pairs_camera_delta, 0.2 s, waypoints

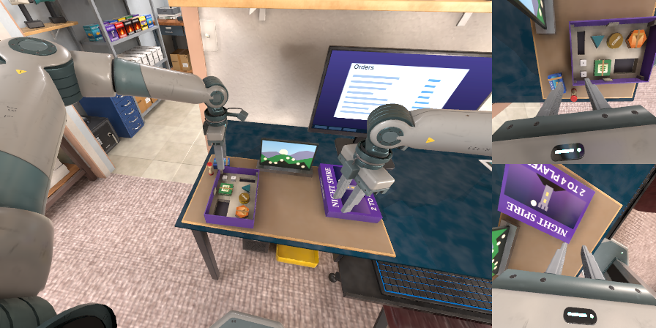R 282 110 558, 0 72 70, 17 69 -70, 36. L -90 -15 714, 0 72 70, -3 70 -71, 54. Base. Camera 587, 0 -71 -70

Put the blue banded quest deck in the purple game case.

R: position x=+0 y=+0 z=-1 rotation rx=+0.1 ry=+0.2 rz=+0.2 | L: position x=-13 y=-25 z=+58 rotation rx=+0.2 ry=-2.5 rz=-2.5 | base forward=+0 left=+0 turn_left=+0.0
